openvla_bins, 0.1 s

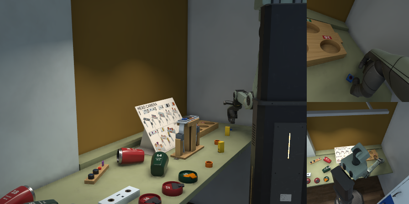R 567 153 2166, 1 98 20, 2 -20 98, 21, tips 22 28 129, 23 85 130, 8 52 89, -13 48 80. Base. Camera 1327, -1 -99 -16

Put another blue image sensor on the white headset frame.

128 132 129 128 130 128 47 128 128 128 128 128 128 128 128 128 128 128 128 128 128 128
